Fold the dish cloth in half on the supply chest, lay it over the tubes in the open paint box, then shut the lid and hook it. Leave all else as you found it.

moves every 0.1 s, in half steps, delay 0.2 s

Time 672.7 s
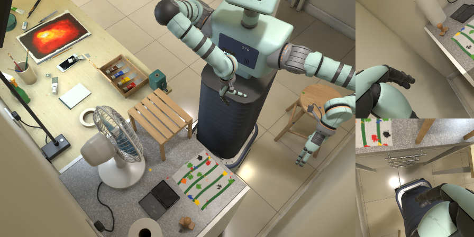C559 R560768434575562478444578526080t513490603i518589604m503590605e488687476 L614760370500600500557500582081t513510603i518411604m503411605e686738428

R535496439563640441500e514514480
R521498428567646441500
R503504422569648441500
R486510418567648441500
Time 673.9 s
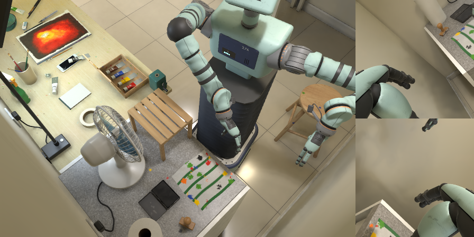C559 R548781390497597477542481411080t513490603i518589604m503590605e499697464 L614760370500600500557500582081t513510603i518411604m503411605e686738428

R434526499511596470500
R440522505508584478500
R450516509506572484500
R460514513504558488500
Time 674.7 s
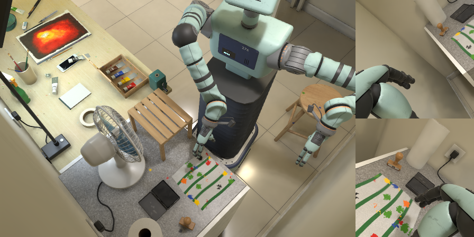C559 R525791389514598485428500431080t513490603i518589604m503590605e504701460 L614760370500600500557500582081t513510603i518411604m503411605e686738428

hold
R498496502
hold
hold
L504500498500498500500
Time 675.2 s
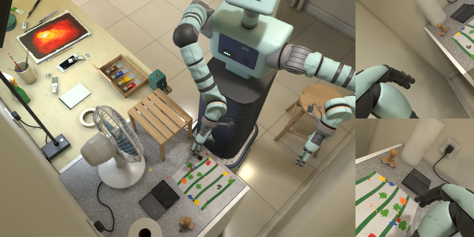C559 R524791390514598485425500434080t513490603i518589604m503590605e504701460 L614760370500600500557500582081t513510603i518411604m503411605e686738428

L512506488498496502500e502524500
Re502502498 L518516476498492506500e498546498
L521532466500488508500e492564494
L515550458500488508500e482584486
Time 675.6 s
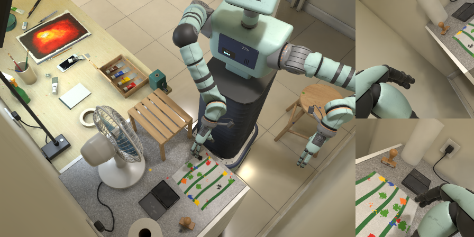C559 R524791390514598485425500434080t513490603i518589604m503590605e504701460 L615761368500600499556501583081t513510603i518411604m503411605e686741428

L497564454502492508500e464600473
L467578453504498508500e443614461
L429582459506504506500e419608450
L391580468506512502500e397600442
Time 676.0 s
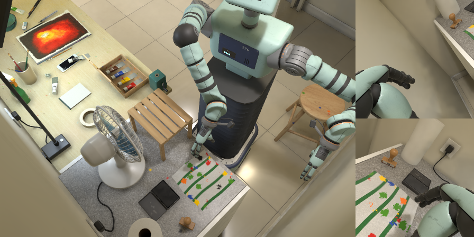C559 R524792390514598485425500434080t513490603i518589604m503590605e504701460 L618773359493600501549503587081t513510603i518411604m503411605e682758425

L358566479502520500500e379584438
L338548493498526496500e369564440
L334526507496528494500e369542448
L346508517492528494500e381524458
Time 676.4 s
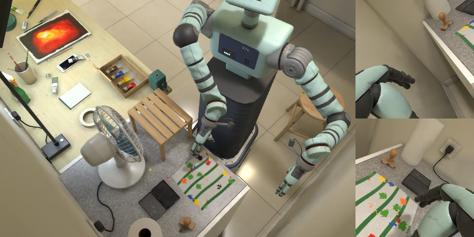C559 R524791389514598485425500434080t513490603i518589604m503590605e505701460 L595791351491599506557500582081t513510603i518411604m503411605e660779412

L372496524490524494500e401510468
L406490522490518494500e424504479
R502496504 L446490515494512496500
L478494510
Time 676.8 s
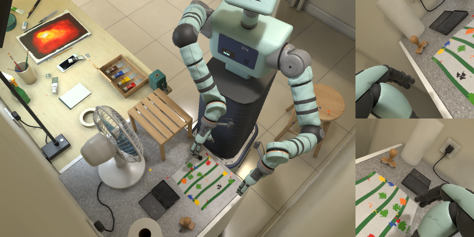C559 R524791390514598485425500434080t513490603i518589604m503590605e505700460 L562795353498600503572499569081t513510603i518411604m503411605e635785402

L496496506498500502500
hold
hold
hold
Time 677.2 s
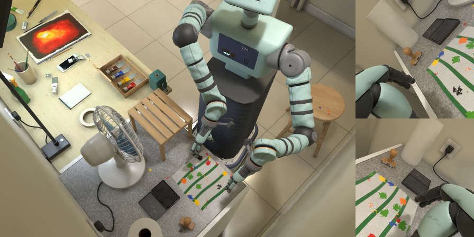C559 R524791390514598485425500434080t513490603i518589604m503590605e505700460 L555794355500600500575500566081t513510603i518411604m503411605e629785401

hold
L500494504
L500492504
hold
hold
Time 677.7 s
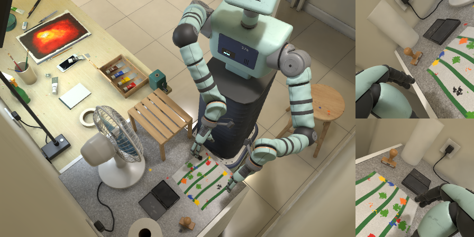C559 R524791390514598485425500434080t513490603i518589604m503590605e505700460 L555794355500600500575500566081t513510603i518411604m503411605e629785401

R496504502500500502500t500501500i500499500m500499500e492516494 L494502504t500499500i500501500m500501500
R492512498502500504500t500506501i500494501m500493500e484526492 L486508504t500494501i500506501m500507500
R488516496504500504500t500511501i500488501m500488500e488528490 L482512504t500489501i500512501m500512500
R486518496504500504500t500515501i500486501m500488500e490528490 L480514502t500485501i500514501m500512500
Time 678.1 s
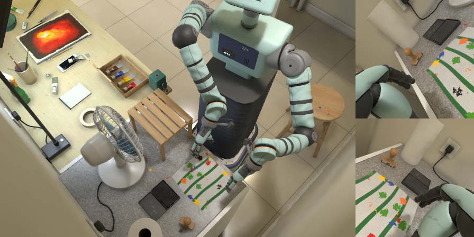C559 R523793389512598485425500434080t513491604i518587605m503588605e503703459 L553795355500600500575500566081t513509604i518413605m503412605e628786401

R486520494504500506500t500513500i500488500m500488500e480542488 L480518502t500487500i500512500m500512500
R484524492506500506500t500512500i500489500m500488500e478548488 L476522504t500488500i500511500m500512500
R480528492506502508500t500512500i500489500m500488500 L472524503498502502500t500488500i500511500m500512500
R480532492506502508500t500508500i500489500m500488500 L468526501t500492500i500511500m500512500
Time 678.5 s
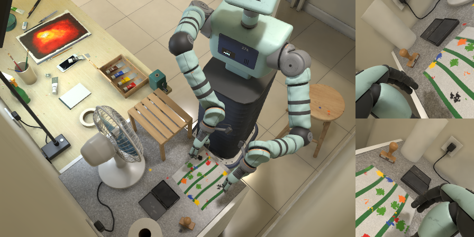C559 R521797387509599489425499434056t513505605i518573606m503575605e501708458 L549799355500600500575500566056t513494605i518427606m504425605e625787401

R480532490506500508500i500495500m500495500e496548488 L468528501i500505500m500505500
R478534490506500508500t500503500i500496500m500495500e490554490 L468528503t500497500i500504500m500505500
R480534492506500508500t500503500e500552488 L472528501t500497500m500502500
R484532494506500508500t500502500i500497500m500499500e506546490 L476530502498500502500i500504500
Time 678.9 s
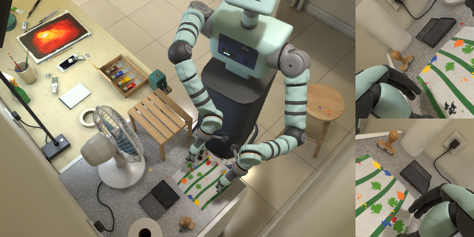C559 R516805385503600494424498435035t513514605i518562606m504563605e500717455 L542806354499600500576501565035t513485605i518438606m504437605e620790403

R488528494t501512498i500491498m500495499 L480528502t501488498i500509498m500505499
R492528496502500502500t500503500i500498500m500499500 L486526502t500498500i500501500m500501500
R492524500t499500500i500502500 L492524502i500497500
R494520500t499496501 L494520500
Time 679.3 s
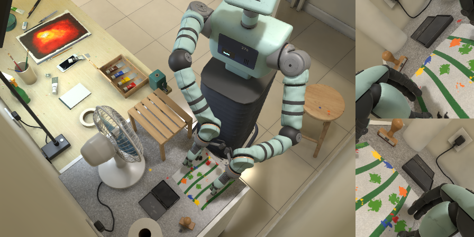C559 R512813383498600498424498435024t513521604i518556605m504559605e500727453 L537813354498600499576502565024t513479604i518444605m504441605e617792405

R496518500m500501500 L496516500m500499500
R498514500498500500500m500501500 L498514502m500499500
R500510502 L498510502t500501500
R498504504 L498506502
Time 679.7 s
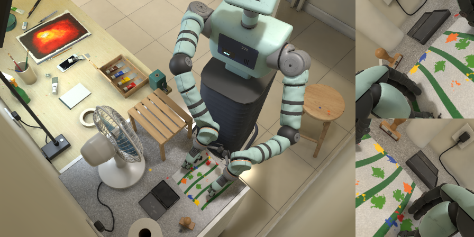C559 R511818382498600499424498435029t512518605i518560605m504560605e500732453 L536818354498600499576502565029t513481605i518439605m504440605e616793406

R498500504
hold
hold
L500498502
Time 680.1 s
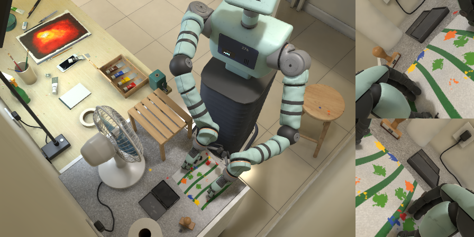C559 R511820382498600498424497435030t513518605i518560605m504561605e500733453 L536820353498600499576502565030t513482605i518439605m504439605e615793406

R500500502 L500500502
R500502502t500500499 L500502502
L500504502t500501500
R500504502
Rt500499500
hold
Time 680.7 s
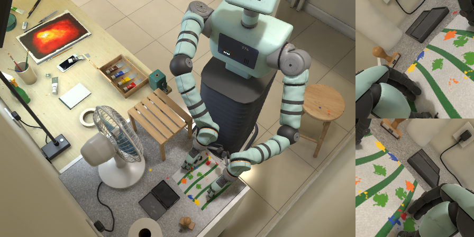C559 R511820382498600498424497435030t513518604i518560605m504561605e501734453 L536820354498600499576502565030t513481604i518439605m504439605e615793406

hold
R498504502 L500504502
hold
Rt500500501
R500504502 Lt500502501
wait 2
Rt500505500i500495500m500495500 L500506502t500496500i500505500m500505500
R500506502 Lt500495500
Ri500495500m500495500 L500508502i500505500m500505500
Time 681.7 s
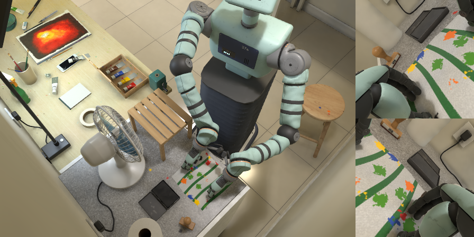C559 R511820382498600498424498435030t513518604i518560605m504561605e501734453 L536820354498600499576502565030t512481605i518439605m504439605e615793406

R498508502t500505500i500495500m500495500 Lt500495500i500505500m500505500
Ri500495500m500495500 Lt501495500i500505500m500505500
Rt500505500i500495500m500495500 Lt501495500i500505500m500505500
Rt500505500i500494500m500495500 Lt501495500i500506500m500505500
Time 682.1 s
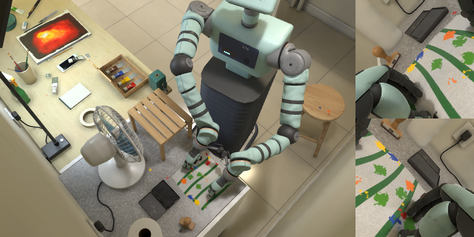C559 R511820382498600498424498435021t512521604i518555605m504555605e501734453 L536820354498600499576502565021t512479605i518445605m504445605e615793406

Rt500505500i500494500m500495500 Lt500494500i500506500m500505500
Rt500505500i500494500m500495500 Lt500494500i500506500m500505500
Rt500506500i500494500m500495500 Lt500494500i500506500m500505500
Rt500506500i500494499m500495500 Lt501494500i500506500m500505500
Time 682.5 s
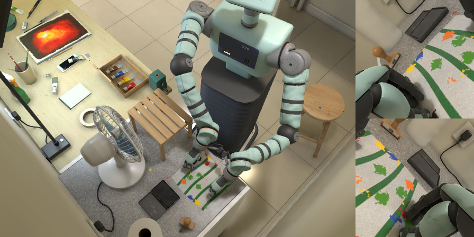C559 R511820382498600498424498435012t512524605i518548606m504549605e501735453 L536820354498600499576502565012t512475605i518451606m504451605e615793406

Rt500506500i500493499m500494500 Lt501493500i500507499m500506500
Rt500506500m500494500 Lt501493500i500506498m500506500
Rt500502500i500499500m500498500 Lt500495499i500503499
Rt501508498i499496499m500498499 Lt501492498i499505498m500502499
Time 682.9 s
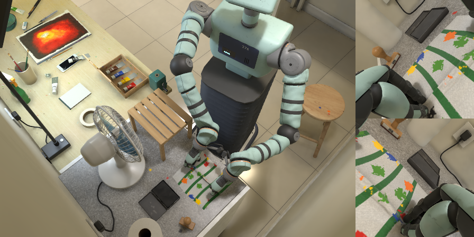C559 R511820382498600498424498435001t512529605i518542605m504543606e501734453 L536820354498600499576502565000t512470605i518458606m504457606e615793406

Rt501513496i499493497m500496498 Lt501488496i499509497m500503498
Rt502515495i499492496m500495497 Lt502485495i498510496m500504497
hold
Lt502485495i498509496
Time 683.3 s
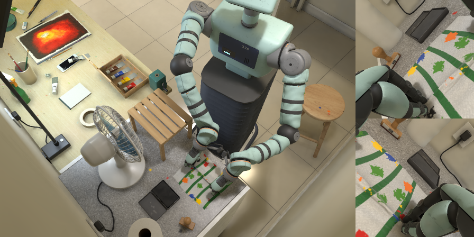C559 R511820382498600498424497435000t512531605i518540605m503540606e501734453 L536820354498600499576502565000t512468605i518460605m503459606e615793406

Rm501496498
hold
R498504500t502515495i498490496m501495498 L502506498t504483494i501512495m501505498
R498494500t503523490i497485493m501493496 L502496496t505475489i501517492m501508496
R498482500t504527487i498482491m501491495 L502482496t505470486i499520490m501509495
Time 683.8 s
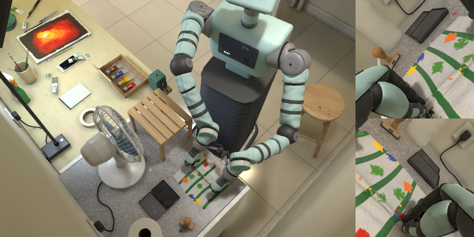C559 R511820382498600498424497435000t512532605i518540605m503540605e501735453 L536820354498600499576502565000t510468605i515459605m503460605e615793406

R498470502t504528486i499482490 L502470498t504470485i496518490
R500466506500500500500t504528486 L502466502498500500500m502509495
R500476508 L502476504
R500490504
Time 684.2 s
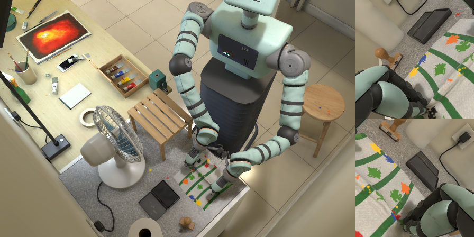C559 R511817381498600498424497435000t511536604i517536603m504536603e500732453 L536817352498600499576502565000t511467605i518462604m505460605e615792405

L500496502
Rt504519491i499491495m501497497
hold
Rt505521489i498489493m501496496
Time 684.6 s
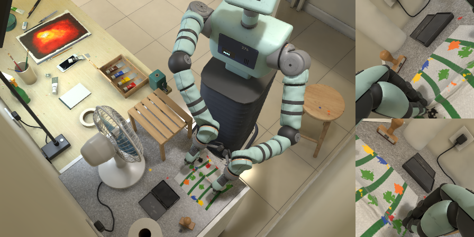C559 R511814382498600499424498435000t511538603i517536603m503537604e499730453 L536814353498600498576502565000t510467605i518463604m503460605e615792405

R500494506t504519491i499489494m500495497
Rt502510495i500495498m498498499
R500496506t500502499i501501501m497501501
Rt500497499i501503501m497503501
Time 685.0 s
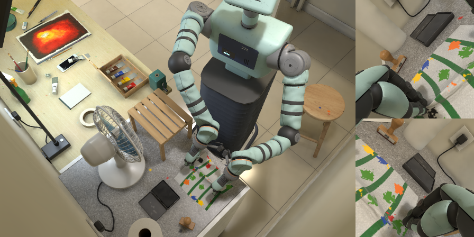C559 R511814382498600499424498435000t512539603i518537604m506540604e499730453 L536814353498600498576502565000t510467605i518463604m503460605e615792405

Rt499496500i501503501m499503502
Rt499498499m499502501
Rt500497500i501502501m499503501
Rt500490501i501509502m499509501
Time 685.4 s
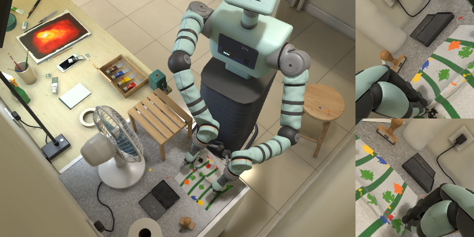C559 R511814382498600499424498435000t511537602i519540605m503541605e499729453 L536814353498600498576502565000t510467605i518463604m503460605e615792405

Rt500481502i501517502m499518501
Rt500480502i499520501m499520501
Ri500517500m501514500
Rt501493500i499512499
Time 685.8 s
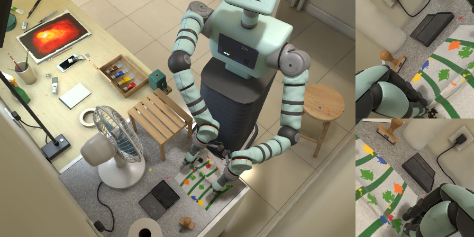C559 R511814382498600499424498435007t511529603i520547607m501550606e499729453 L536814353498600498576502565000t510467605i518463604m503460605e615792405

Ri499505498m502502499
Rm501500499
Rt501500500i499499498
Rt501501501i499499499m501499499
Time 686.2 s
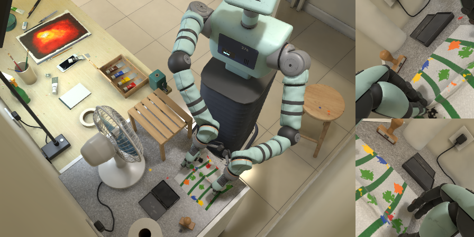C559 R511814382498600499424498435036t511515604i519564607m502564606e499729453 L536814353498600498576502565000t510467605i518463604m503460605e615792405

hold
hold
R502510502 L500508504
R504522500 L502518504
R502522500 L502516504
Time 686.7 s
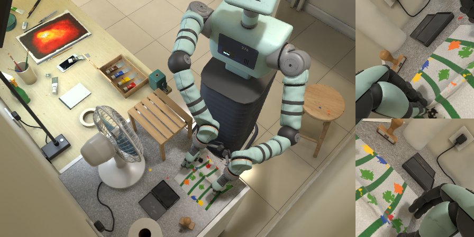C559 R511814382498600499424498435034t512516605i518563605m504563605e499729453 L536815353498600498576502565000t510467605i518463604m503460605e615792405

R502518502 L500510504
L500504504
hold
hold
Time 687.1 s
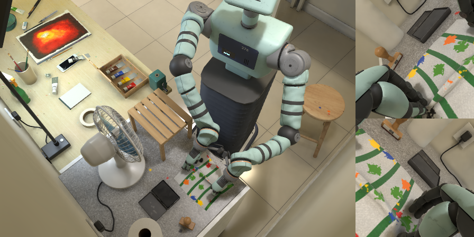C559 R512819382498600499424498435034t512516605i518563605m504562605e500734453 L536819353498600498576502565000t510467605i518463604m503460605e616793406

R500498502
R500500502 L500498502
R500504504
R500504504
R500506504
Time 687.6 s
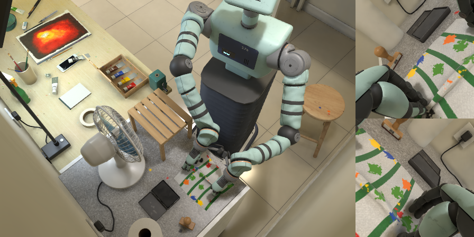C559 R512820381498600499424498435034t512516605i518563605m504562605e501734453 L536819353498600498576502565000t510467605i518463604m503460605e616793406

R500504502t501499500
hold
hold
hold
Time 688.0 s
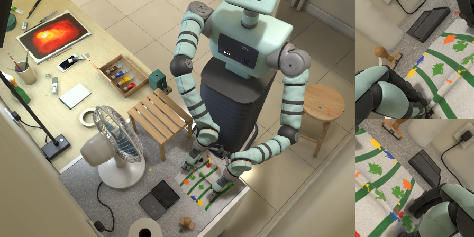C559 R512820381498600499424498435033t512517604i518563605m504563605e501735453 L536819353498600498576502565000t510467605i518463604m503460605e616793406

hold
R500504504t501504500i500496500m500496500
hold
Ri500496500m500496500
R498506502t501504500i500496500m500496500
Ri500496500m500496500
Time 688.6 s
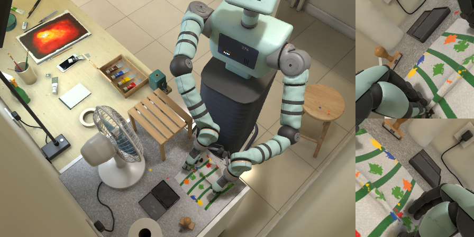C559 R512820382499600499424498435029t512518604i518560605m504559605e501735453 L536819353498600498576502565000t510467605i518463604m503460605e616793406

Rt501504500i500496500m500496500
Rt501504500i500496500m500496500
Rt501504500i500495500m500496500
Rt501505500m500496500
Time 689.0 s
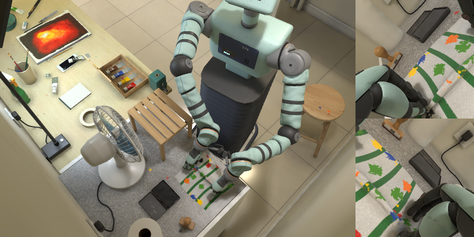C559 R512820382499600499424498435024t512519604i518555605m504555605e501735453 L537819353498600498576502565000t510467605i518463604m503460605e616793406

Ri500495500m500496500
Rt501505500i500495500m500496500
Rt501505500i500495500m500496500
Rt501506500i500495500m500496500
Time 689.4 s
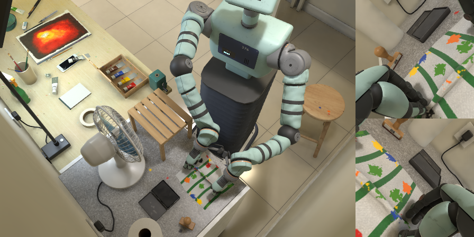C559 R512820382499600499424498435017t512521604i518550605m504550605e501735453 L536819353498600498576502565000t510467605i518463604m503460605e616793406

Rt501506500i500495500m500496500
Rt501506500i500494500m500495500
Rt501506500i500494499m500495500
Rt500506500i500494499m500495500
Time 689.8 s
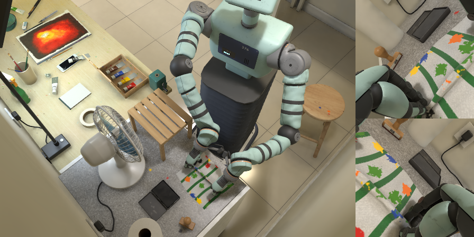C559 R512820382499600499424498435008t512524605i518545606m504546605e501735453 L536819353498600498576502565000t510467605i518463604m503460605e616793406

Rt500506500m499495500
hold
Rt501507498i499498499m500499499
Rt502512496i499494498m501498498
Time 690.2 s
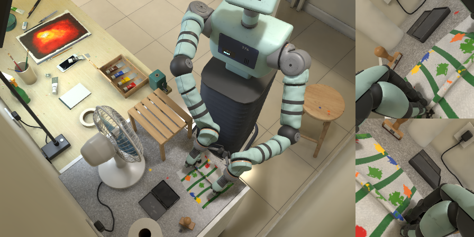C559 R512820381499600499424498435000t512527605i518540605m503540606e501735453 L537819353498600498576502565000t510467605i518463604m503460605e616793406

R498500504t502519493i498490495m501495497 L498492502
R496488504t504527489i497484492m501492496 L500480502
R496474502t504528487i497483491m501491495 L500472500
R500466504t504528487 L500470502
R500472504 L500476504
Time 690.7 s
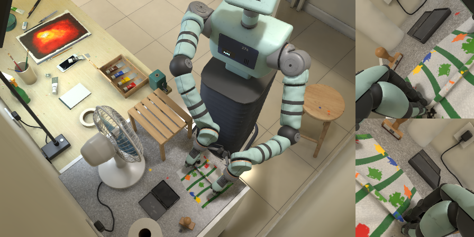C559 R512819381498600499424498435000t512530605i518539604m504540605e500734453 L536817353498600498576502565000t510467605i518463604m503460605e616793406

R500486504i497483490 L500486504
Rt505528487
hold
Ri497482490
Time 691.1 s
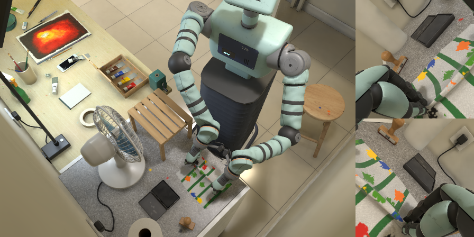C559 R512814382498600499424498435000t511530605i518539604m502539605e499730453 L536813353498600498576502565000t510467605i518463604m503460605e615791404

hold
R498486504 L498486502
R496468500 L496468500502500498500
R490452494 L490454494
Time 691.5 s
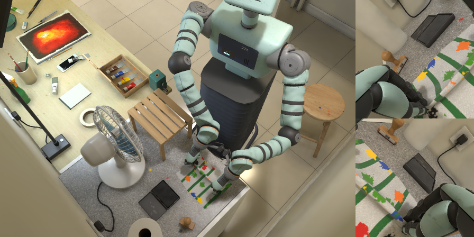C559 R511814381498600499424498435000t512531605i518539605m502539605e499730453 L536813353498600498576502565000t510467605i518463604m503460605e615791404

R482442488500498498500 L482444488
R476442484 L476444484
R472448479502500498500 L472450479500500498500
R472456479 L472458479
